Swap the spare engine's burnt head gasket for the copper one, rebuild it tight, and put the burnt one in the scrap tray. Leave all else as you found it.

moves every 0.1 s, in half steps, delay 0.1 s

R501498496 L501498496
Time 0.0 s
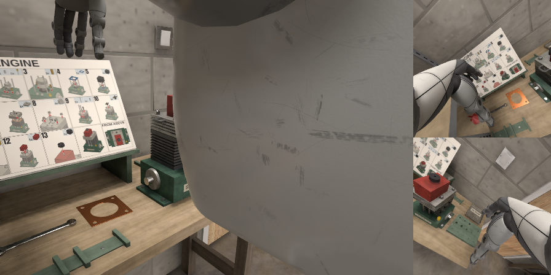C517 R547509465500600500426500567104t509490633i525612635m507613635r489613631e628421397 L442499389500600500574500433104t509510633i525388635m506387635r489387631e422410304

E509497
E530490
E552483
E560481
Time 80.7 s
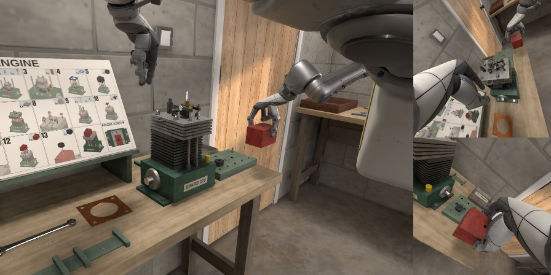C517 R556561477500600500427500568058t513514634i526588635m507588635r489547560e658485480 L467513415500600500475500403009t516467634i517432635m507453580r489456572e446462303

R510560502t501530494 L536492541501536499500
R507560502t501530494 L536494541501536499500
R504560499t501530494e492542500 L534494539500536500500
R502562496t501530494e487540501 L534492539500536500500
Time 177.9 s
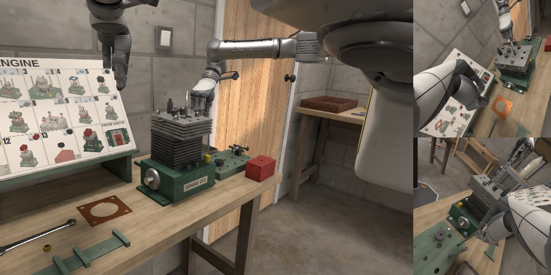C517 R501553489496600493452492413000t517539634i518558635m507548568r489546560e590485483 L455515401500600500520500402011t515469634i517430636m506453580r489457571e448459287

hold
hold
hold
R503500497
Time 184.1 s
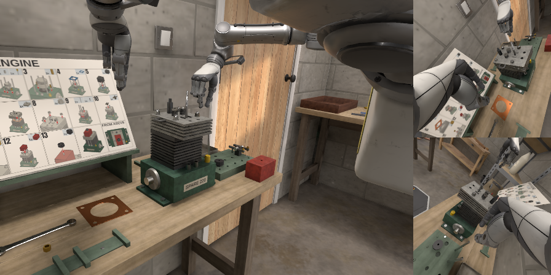C517 R503538485496600495437494423010t515531634i516569636m506547580r489544571e600473485 L455515401500600500520500402011t515469634i517430636m506453580r489457571e448459287

R511464476500538497500t500502500i500498500
R509464475503536497500t500505499i500495499m500500498r500500499
R508468473503536497500t500500501i500501500m500500501r500500501
R505470473503538497500e520446489
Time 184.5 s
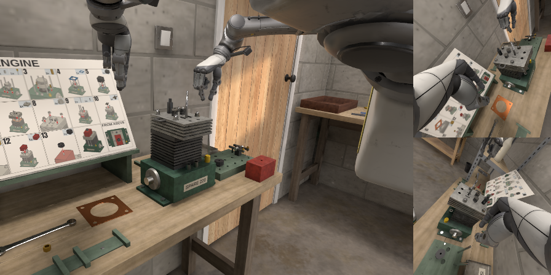C517 R504531481498600497418497443005t516535634i517565635m507547579r489544571e609464485 L455515401500600500520500402011t515469634i517430636m506453580r489457571e448459287

R504474472501538499500i499504501e512442486
R502476470501538499500t500499500e507446485
R501484475501536499500e502454484
R501490480501536499500e498462486
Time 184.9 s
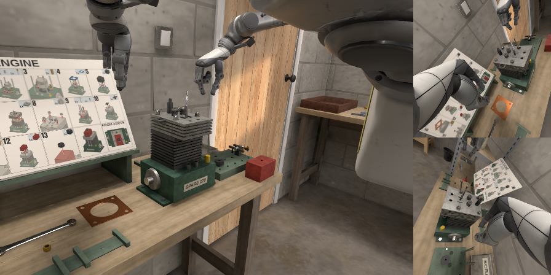C517 R505526475500600499405499468009t516533635i516568636m507547581r489544572e613452482 L455515401500600500520499402011t515469634i517430636m506453580r489457571e448459287

R500492486500536500500
R499492484500538500500
R500494483501538501500
R500496483501538501500
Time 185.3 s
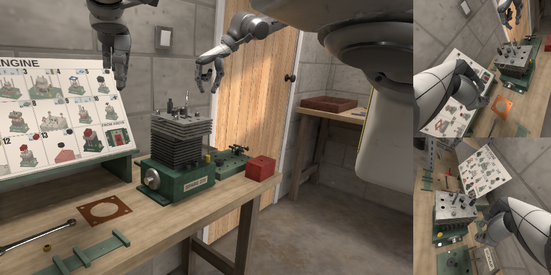C517 R504524472501600500400501494009t516533635i516568636m507547581r489544572e613444479 L455515401500600500520500402011t515469634i517430636m506453580r489457571e448459287

R499496484499538501500
R498496486499538501500
R496498484500538500500
R498498483500538500500
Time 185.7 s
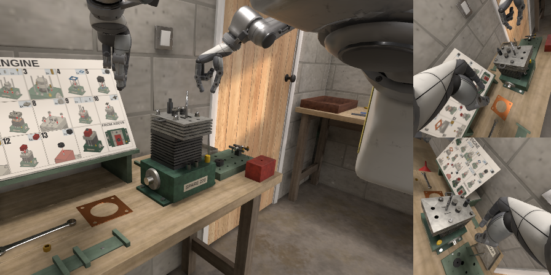C517 R504523469500600500402500522009t516533635i516568636m507547581r489544572e613445480 L455515401500600500520500402011t515469634i517430636m506453580r489457571e448459287

R498498483500538500500
R498498483500538500500
R496500482500538500500e461494493
R496500482500538500500
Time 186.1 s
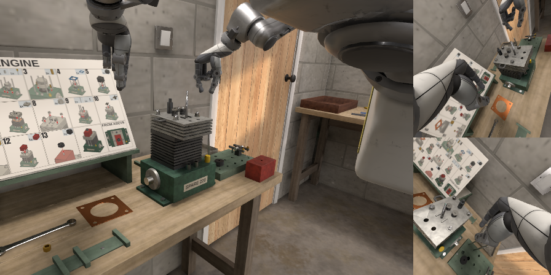C517 R503523466500600499412500548009t516533635i516568636m507547581r489544572e608446479 L455515401500600500520500402011t515469634i517430636m506453580r489457571e448459287

R496498482501538499500
R496500482501538499500
R495500483500538500500
R495500483500538500500
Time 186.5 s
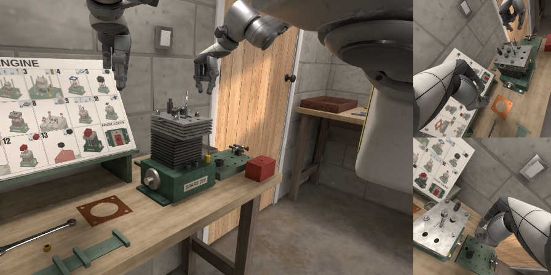C517 R502523462500600500429500571009t516533635i516568636m507547581r489544572e600444477 L455515401500600500520500402011t515469634i517430636m506453580r489457571e448459287

R496500482501536499500e447488479
R496500482501536499500e447488476
R496500482501538499500e447492476
R496500482500538500500e447494476
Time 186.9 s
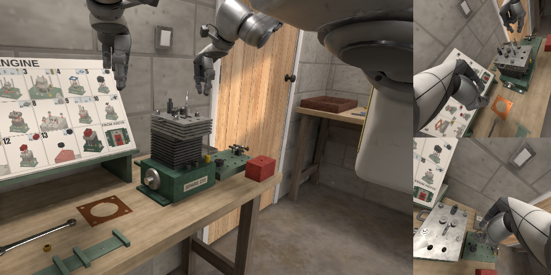C517 R500524459500600500451500587009t516533635i516568636m507547581r489544572e590442474 L455515401500600500520500402011t515469634i517430636m506453580r489457571e448459287

R496500484500538500500
R496500484501538499500
R498502483501538499500
R498500486500538500500
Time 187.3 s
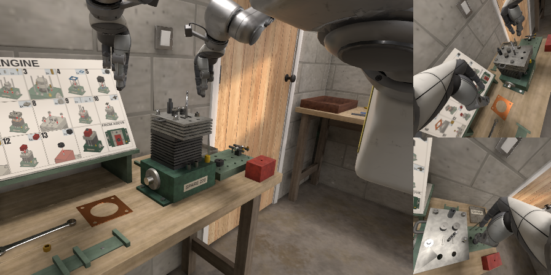C517 R499524455499600500478500598009t516533635i516568636m507547581r489544572e580441469 L455515400500600500520500402011t515469634i517430636m506453580r489457571e448459287

R499502490500536500500
R500502492501534499500
R500506489501528499500
R498514486500518500500
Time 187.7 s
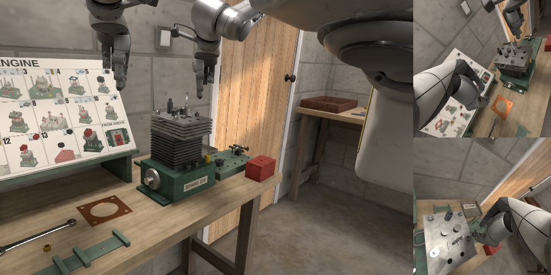C517 R498525453499600500505500600009t516533635i516568636m507547581r489544572e572441464 L455515400500600500520500402011t515469634i517430636m506453580r489457571e448459287

R499530490500510500500e475518491
R500544494e477524497
R502544496e482528501
R501538499e487526504
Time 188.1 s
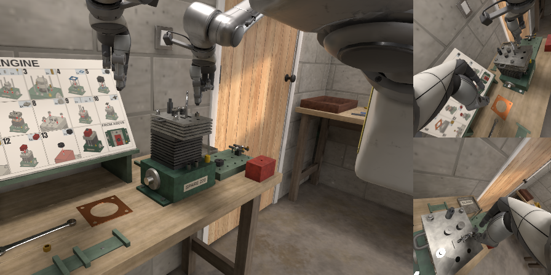C517 R497531451500600500514500599009t516533635i516568636m507547581r489544572e567444462 L455515400500600500520500402011t515469634i517430636m506453580r489457571e448459287

R503530500
R503524500
R504516499
hold
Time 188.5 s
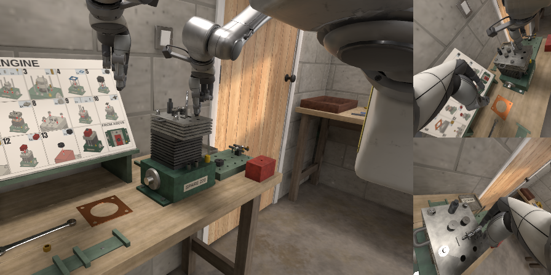C517 R497538451500600500514500599009t516533635i516568636m507547581r489544572e565449463 L455515400500600500520500402011t515469634i517430636m506453580r489457571e448459287

hold
hold
R503500500497496500500t501504500i501496500
R503500500497492500500t501506500i501494500
R503500500500498500500i501494500
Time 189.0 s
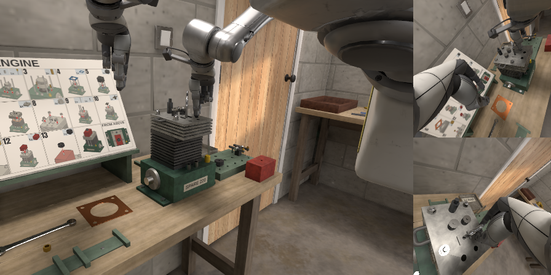C517 R497539451500600500513500599008t516534634i516568636m507547581r489544572e565449463 L455515400500600500520500402011t515469634i517430636m506453580r489457571e448459287

R503500500500504500500t501505500i501493500
R503500500500500500500t500504498i500495498m500500499r500500499
R503502500500488500500t501509497i501491497m500500497r500500497
R503502500500452500500t501512496i502488495m500500496
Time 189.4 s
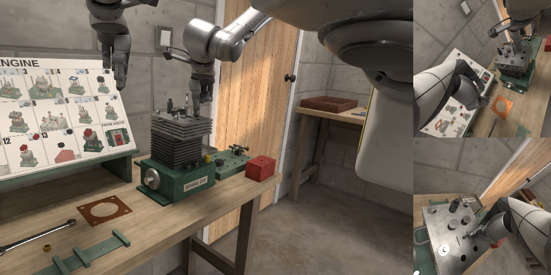C517 R497539451500600500512500599003t516537635i517564637m507547580r489544572e565449463 L455515400500600500520500402011t515469634i517430636m506453580r489457571e448459287

R503500500499418501500t501512496r500500497e558498538
R506500500499400501500t501513496m500500497r500500497
R506500500499394501500t501512496m500500497r500500497e588508549
R506500500499392501500t501512497m500500497r500500497
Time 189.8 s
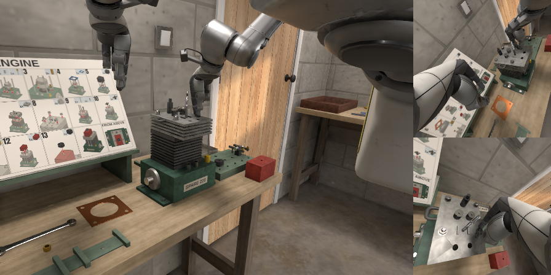C517 R497539451500600500463500593001t517538634i517562635m507548576r489544567e575449470 L455515400500600500520500402011t515469634i517430636m506453580r489457571e448459287

R504500499499394501500t501512497m500500497r500501497e589514542
R504500502499394501500t501512497m500500497r500501497
R504500502499394501500t501512496i502489496m500500497r500501497e560494517
R506502500499392501500t501511496m500500497r500501497
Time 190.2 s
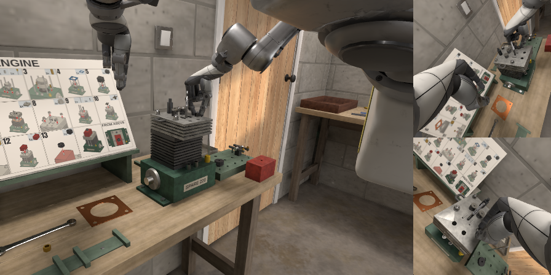C517 R497539450501600501409501541001t517538634i517563635m507548572r489545563e592450478 L455515401500600500520500402011t515469634i517430636m506453580r489457571e448459287

R504502499497400500500t500508497i501491497r500501499e483424461
R503500500497442503500t500502499i501497499m500500501r500500501
R501500499497492503500t500499501i500499500m500500502r500499502
R504500499500544500500t500499500i500501500e520554530
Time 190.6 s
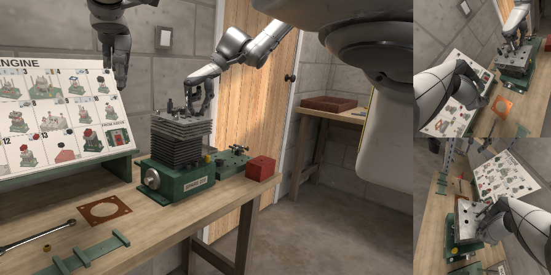C517 R497539451500600500402500478001t516538634i517563635m507548570r489546561e594440474 L455515400500600500520500402011t515469634i517430636m506453580r489457571e448459287

R504500502500582500500
R503500503501602501500t500499500i500501500e485560519
R501500501501606501500t499497500i499503500
R500500500501608501500i499503500e428504480
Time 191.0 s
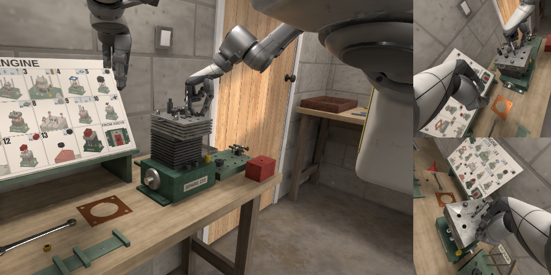C517 R498539450501600499404501526004t516536634i517565635m507548572r489545563e596451479 L455515401500600500520500402011t515469634i517430636m506453580r489457571e448459287

R501500499500606500500i499503500
R501498499501606499500t500499500i499503500
R501498499503606497500e402492449
R503498500503606497500
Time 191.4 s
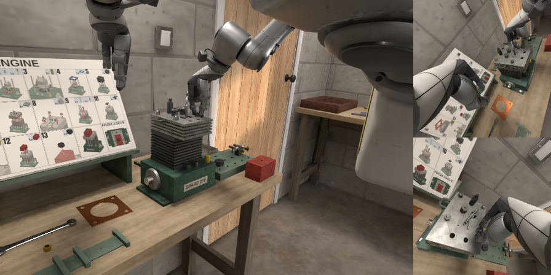C517 R497539451499600498449501586008t516534634i517567635m507548572r489545563e581451473 L455515400500600500520500402011t515469634i517430636m506453580r489457571e448459287

R503498500503598497500t501502500m500499508r500499509
R503498497503560497500t501505500i500497501
R503498497503518497500t501505500e476500484
R504500499501504499500t501504500i501495500r500500501
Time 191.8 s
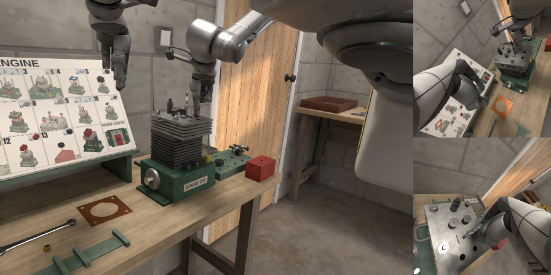C517 R497539451499600499510501599005t516536634i516568635m507547578r489544570e566451465 L455515400500600500520500402011t515469634i517430636m506453580r489457571e448459287

R506500500500504500500t500499500i501493500
R503500500500500500500t500499500i501493500
R503500500500488500500t500505498i500496498
R503502500500452500500t501511497i501493496m500500498r500500498
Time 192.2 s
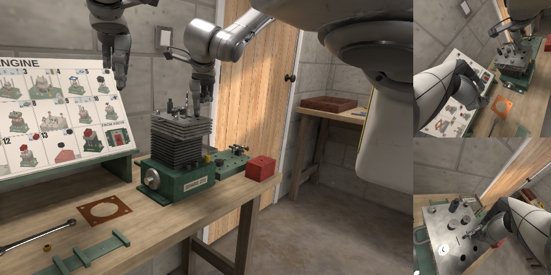C517 R497539451499600500512500599003t516536635i517564637m507547580r489544571e566451464 L455515400500600500520500402011t515469634i517430636m506453580r489457571e448459287

R503502500500418500500t501514496i502489495m500500496r500500497e557498537
R503500500500398500500t501513496r500500497
R503498500499394501500t501512497m500500497r500500497
R503498500499394501500t501511497m500500497r500500497e591514546
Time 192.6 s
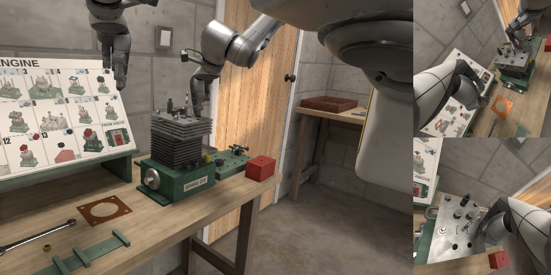C517 R497539451500600500463500593001t517538634i517563635m507547576r489544568e576450471 L455515400500600500520500402011t515469634i517430636m506453580r489457571e448459287

R503498500499394501500t501512497m500500497r500500497
R503500500499394501500t501512496m500500497r500501497e580504529
R504500499499394501500
R504500499499394501500t501511496m500500497r500501497e528466495
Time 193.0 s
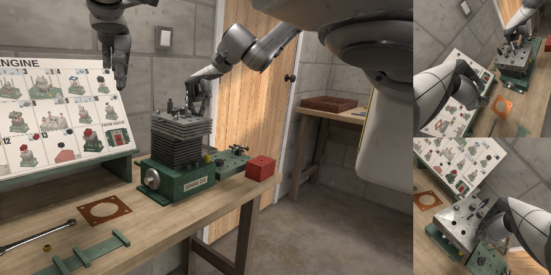C517 R497539451501600501409501541001t517538634i517563635m507548573r489544564e593452478 L455515401500600500520500402011t515469634i517430636m506453580r489457571e448459287

R503502497497402503500t501509497i502491497
R501500499497440503500t500503499i500496499m499500500r500499500
R501500499499486501500t500499500i500499500m500500502r500499502
R503500497500538500500i500501500r500500502e515548524
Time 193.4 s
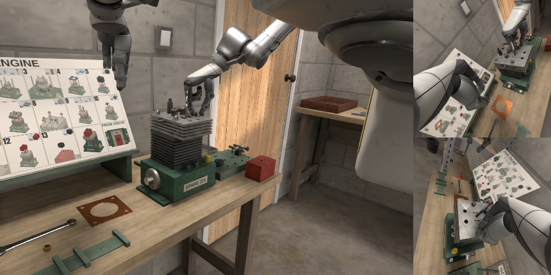C517 R497539451500600500402500479001t517538634i517564635m507548570r489545562e595441475 L455515401500600500520500402011t515469634i517430636m506453580r489457571e448459287

R506500500500580500500t500500499i500501500
R503500503499602501500t500499500i500502500
R501500501500606503500t499497500i499503500e453530497
R499500499501606501500i499503500
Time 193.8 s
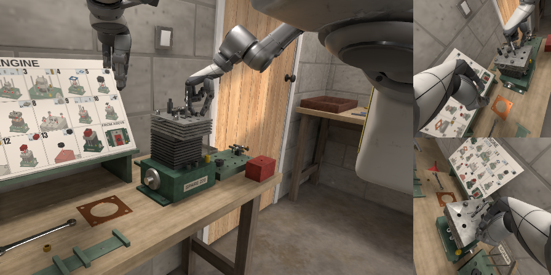C517 R498539451501600499403501525003t516537634i517566635m507548572r489545564e597452479 L455515401500600500520500402011t515469634i517430636m506453580r489457571e448459287

R500498497503606500500i499503500
R501498499501606499500e404492456
R503498500503606497500
R503498500503606497500e404496445
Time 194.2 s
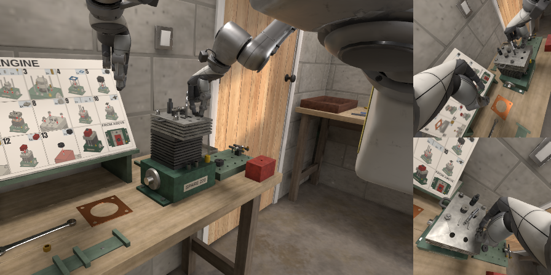C517 R497539451499600498448501585007t516534634i517568635m507548572r489545564e581452474 L455515400500600500520500402011t515469634i517430636m506453580r489457571e448459287

R501498499503600497500m499499508r500499507
R503498497503564497500t500504501i500497501
R503498497501522499500
R506500500501504499500t501505500i501495500r500500502
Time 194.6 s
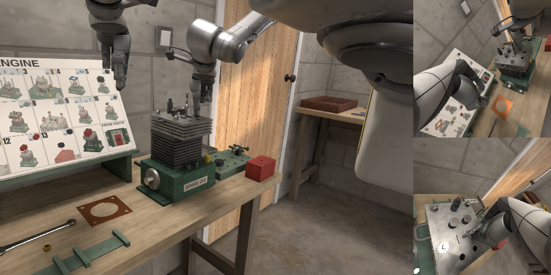C517 R497539451499600500510501599006t516535634i516568635m507546579r489543570e567452466 L455515400500600500520500402011t515469634i517430636m506453580r489457571e448459287

R504500502501504499500t500501499i501493499
R503500500500502500500i501493499
R501500499500490500500t501507498i501496498
R501500499500456500500t501512497i501492497m500500497r500500497
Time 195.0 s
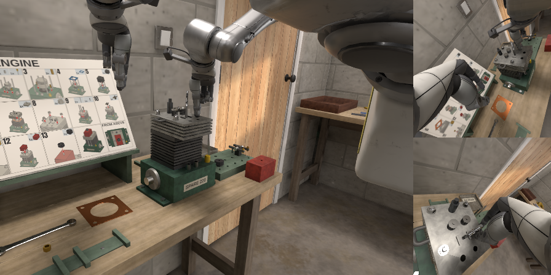C517 R497539451500600500513500599003t516536635i517564636m506547580r489543571e566452465 L455515400500600500520500402011t515469634i517430636m506453580r489457571e448459287

R503500500500420500500t502515496i502488496e554496534
R504500502500400500500t501514496m500500496r500500497
R504498502499394501500t501513496m500500497r500500497
R504498502499392501500t501512496m500500497r500500497e595510548
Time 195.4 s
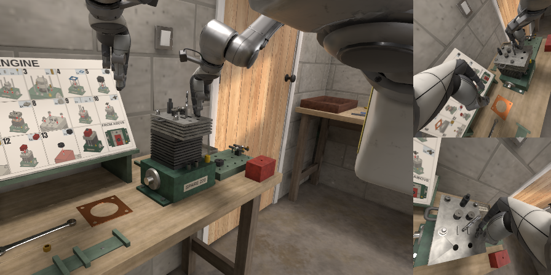C517 R497539451501600501465500594000t517539634i517563635m506547577r489544568e575452471 L455515400500600500520500402011t515469634i517430636m506453580r489457571e448459287

R504500502499394501500t501512496m500500497r500500497
R503500500499394501500t501512496m500500497r500501497e581506531
R503500500499394501500t501512496m500500497r500501497
R504500499499396501500t501512496m500500497r500501497e535470500
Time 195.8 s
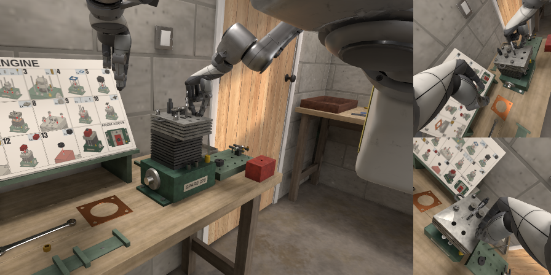C517 R497539451501600501410501543000t517539634i517563636m507547573r489544564e593453479 L455515401500600500520500402011t515469634i517430636m506453580r489457571e448459287

R504502499496400501500t501512496m500500497
R503500500497432503500t501512497m500500497r500501498
R501500501500470503500t501511497m500501497
Rt501512497r500502499
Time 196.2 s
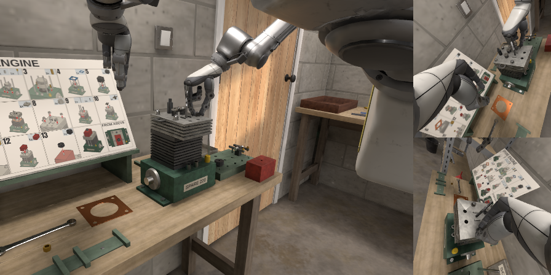C517 R497539451500600500402500479000t517539634i517563636m507548570r489545561e596442475 L455515401500600500520500402011t515469634i517430636m506453580r489457571e448459287

R503498500t501512496
Rt501511497i501490497
R501500499500504500500t500505499i500495499r500499500
R501500499500508500500t500499500i500499500
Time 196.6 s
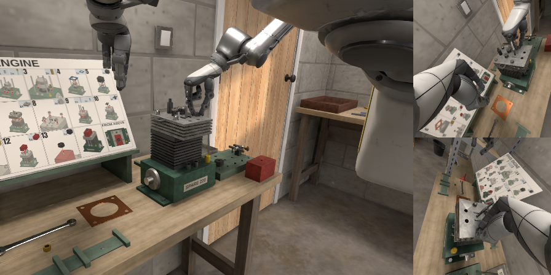C517 R498539451500600500403500475001t517539634i517564636m507549568r489547560e595441474 L455515401500600500520500402011t515469634i517430636m506453580r489457571e448459287

R504502499499536499500i500501500
R504502499499574499500t500500499e519574534
R504500502500598500500t500500499i500501500
R501500501501606501500t500498500i500502500e460536502
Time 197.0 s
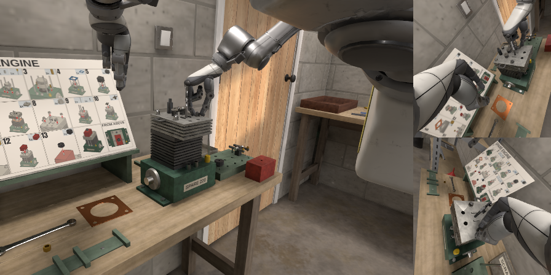C517 R498539450501600500400501502003t516537635i517565636m507549568r489546560e598449479 L455515400500600500520500402011t515469634i517430636m506453580r489457571e448459287

R500500500501608501500t499496500i499504499
R500500497503606500500e412502471
R500500497503604500500i500504499e404490459
R501498499501606499500t500499500i500501500m500500502r500500501
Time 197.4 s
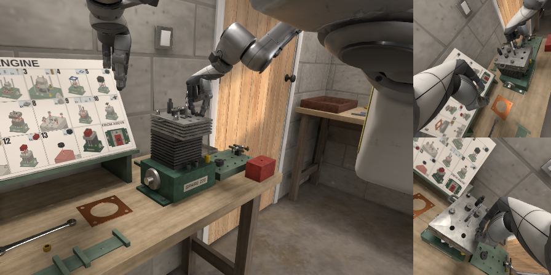C517 R497539451500600499430501571008t516534634i517569635m507549568r489546560e587454477 L455515401500600500520500402011t515469634i517430636m506453580r489457571e448459287

R501498499503606497500i500502500m500499505r500498505e404498448
R503498497503604497500t500501500i500498500m500499512r500498511
R503498497503572497500t501504500i500497500r500498509
R503498497503528497500t501505500
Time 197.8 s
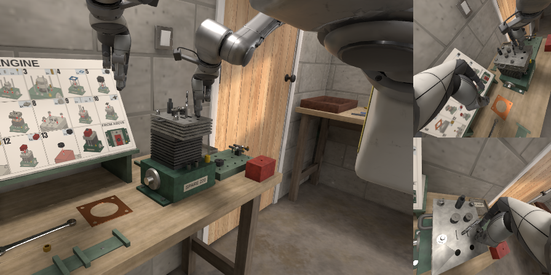C517 R497539451499600499499501600009t516533634i517570635m507547574r489544566e569453468 L455515400500600500520500402011t515469634i517430636m506453580r489457571e448459287

R503498500501504499500i500497500m500500502
R504498502500504500500t501504500i500497500
R504498502500502500500t500499500i500497500
R503500500501494499500i500497501
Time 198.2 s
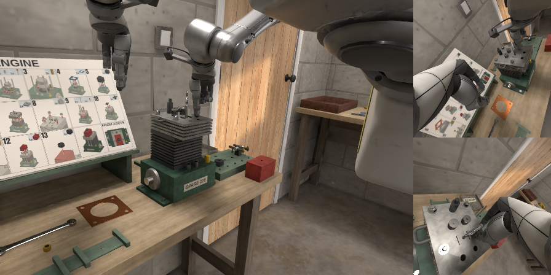C517 R497539451499600500512500599003t516537635i517566635m507547580r489543571e566454466 L455515401500600500520500402011t515469634i517430636m506453580r489457571e448459287

R503500500500464500500i500496501e519496512
R503498500500426500500i500497500
R503500500499402501500t501505499i501496498m500500499e575498544
R506500500499394501500t501510497i502492496m500500497r500501498
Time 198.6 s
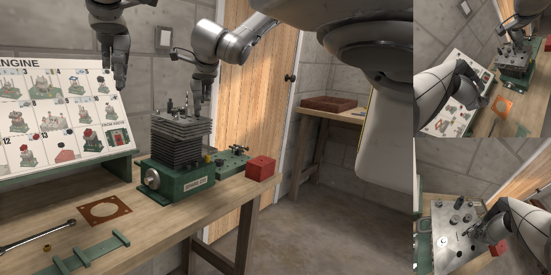C517 R497539451500600500486500599004t516536634i517564637m507547580r489543571e571453469 L455515400500600500520500402011t515469634i517430636m506453580r489457571e448459287

R504500499499394501500t501513496i502489496m500500496r500500497
R504498499499394501500t501512497i501490497r500500497e591512541
R504498499499394501500t501511497m500500497r500500497
R504498499499394501500t501511497m500500497r500500497e569496520
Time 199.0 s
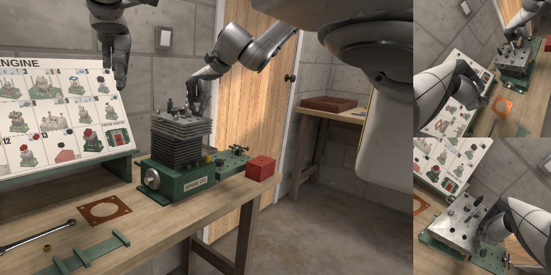C517 R497539451501600500422501562001t517538634i517563635m507547577r489543568e588454477 L455515401500600500520500402011t515469634i517430636m506453580r489457571e448459287

R504500502497398503500t501510497m500500497r500500497
R504502499496402501500t501510497m500500497r500501497e506444480
R503500500497424503500t500505498i501494498m500500499r500500499
Rt500501500i500499500m500500501r500500502
